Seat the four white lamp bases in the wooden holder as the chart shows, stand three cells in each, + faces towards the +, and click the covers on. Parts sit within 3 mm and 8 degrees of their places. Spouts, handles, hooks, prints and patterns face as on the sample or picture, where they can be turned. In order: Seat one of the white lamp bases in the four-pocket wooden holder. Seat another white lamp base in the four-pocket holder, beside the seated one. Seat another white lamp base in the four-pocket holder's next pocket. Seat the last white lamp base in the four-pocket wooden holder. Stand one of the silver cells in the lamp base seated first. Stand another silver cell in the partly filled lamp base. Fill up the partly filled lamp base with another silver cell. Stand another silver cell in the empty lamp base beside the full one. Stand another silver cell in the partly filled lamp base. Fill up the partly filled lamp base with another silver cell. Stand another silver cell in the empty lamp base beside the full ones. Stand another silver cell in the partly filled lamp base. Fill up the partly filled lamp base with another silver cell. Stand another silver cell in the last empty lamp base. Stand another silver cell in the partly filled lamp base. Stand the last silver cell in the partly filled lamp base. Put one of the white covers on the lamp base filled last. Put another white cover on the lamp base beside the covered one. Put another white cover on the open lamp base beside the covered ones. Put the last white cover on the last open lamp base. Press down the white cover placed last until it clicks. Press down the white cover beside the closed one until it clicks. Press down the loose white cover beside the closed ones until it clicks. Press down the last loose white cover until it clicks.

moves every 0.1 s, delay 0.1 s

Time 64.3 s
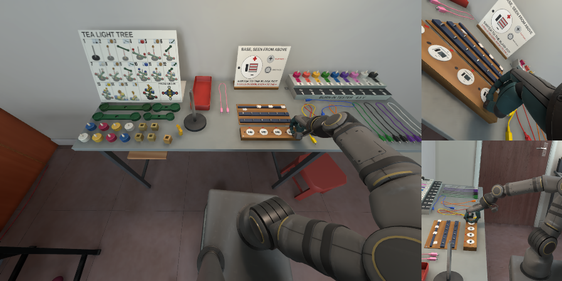C556 R583617339501600510505490599000t515533590i516544591m505538553e555551239

hold
Rt500502499i500498499
Rt500499500i500501500
hold
Rt500498500i500502500
Rt500497500i500502500
Rt500496500i499503500
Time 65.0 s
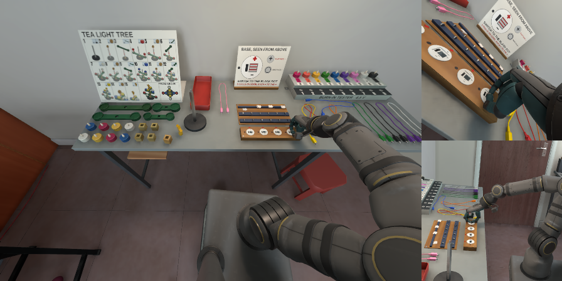C556 R583617339501600510505490599000t515532590i516546591m505538553e555551239

Rt500496500i499503500
Ri500502500
Rt500497501
hold
R501499500
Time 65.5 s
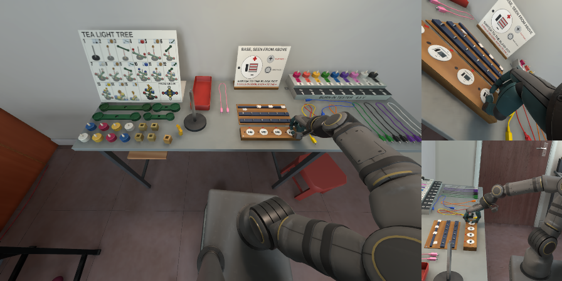C556 R583617339501600510505490599003t515528589i516549591m505538553e555551239

R500497500t501497501i500501500
R501494503499504500500
R501491507499511500500t500498501
R502492512499521500500t499502500i499502500m500499504
R502495517499530500500m500500505
